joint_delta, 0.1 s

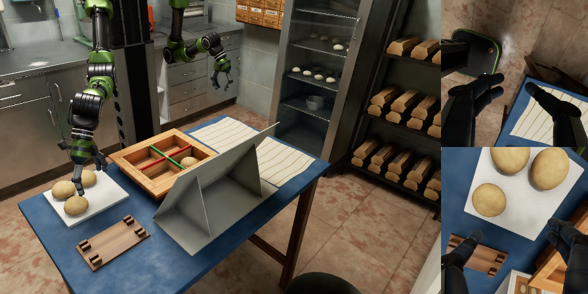R joints 33 36 66 -15 -68 -154, 614 -595 108, -2 4 -100, -54 84 4, 100, tips 0 -59 145, 12 58 147, -12 58 147. L joints -2 -20 140 -11 -81 -165, 371 232 129, 0 0 -100, 97 26 0, 32, tips 0 25 146, 12 -24 146, -12 -24 146. Torso joints 698. Base. Camera 1427 -855 731, -58 61 -54, 70 71 3

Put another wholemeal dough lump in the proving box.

R546548394513564481501t500501500i500500499m500500500 L500500500500500500499t500500500i500500501m500500501 B500500500
